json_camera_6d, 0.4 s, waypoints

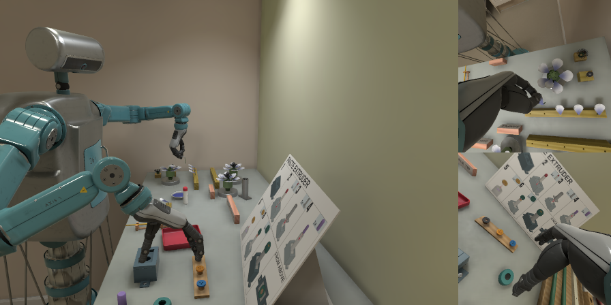R -128 225 641, -1 97 22, 99 -3 17, 96, tips 15 -12 123, 21 106 124, 4 106 125. L -224 7 1453, 38 70 61, 61 -68 40, 0, tips 21 -59 117, 21 -69 126, 5 -35 77. Base. Camera 1356, 1 -97 -22
{"right": {"position": [-0.128, 0.225, 0.641], "rotation": [-0.169, -0.222, 0.960, 0.986, -0.031, 0.167], "gripper": 0.096, "thumb": [0.015, -0.012, 0.123], "index": [0.021, 0.106, 0.124], "middle": [0.004, 0.106, 0.125]}, "left": {"position": [-0.224, 0.007, 1.453], "rotation": [-0.695, -0.222, 0.684, 0.614, -0.679, 0.402], "gripper": 0.000, "thumb": [0.021, -0.059, 0.117], "index": [0.021, -0.069, 0.126], "middle": [0.005, -0.035, 0.077]}, "base": [0.000, 0.000, 0.000]}

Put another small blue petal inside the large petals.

{"right": {"position": [-0.128, 0.225, 0.641], "rotation": [-0.169, -0.221, 0.960, 0.986, -0.032, 0.167], "gripper": 0.096, "thumb": [0.015, -0.012, 0.123], "index": [0.021, 0.106, 0.124], "middle": [0.004, 0.106, 0.125]}, "left": {"position": [-0.277, 0.006, 1.461], "rotation": [-0.981, -0.129, 0.142, 0.191, -0.728, 0.659], "gripper": 0.000, "thumb": [0.021, -0.061, 0.115], "index": [0.020, -0.066, 0.125], "middle": [0.005, -0.034, 0.077]}, "base": [0.000, 0.000, 0.000]}
